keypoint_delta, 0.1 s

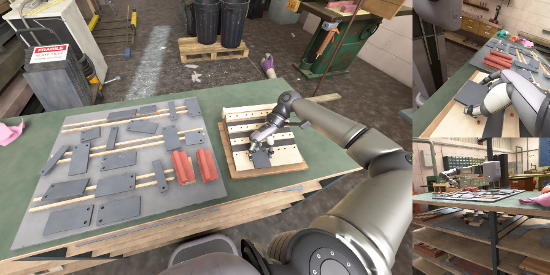R 185 472 276, 8 84 -54, -99 -1 -16, 38, tips 12 4 104, 12 72 106, 5 38 53, -9 36 47. Base. Head -14 53. Camera 1346, 0 80 61, 100 0 0

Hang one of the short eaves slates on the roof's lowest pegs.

R501500500505500501494500500t499494500i500506500m500500501r500500501 B500500500
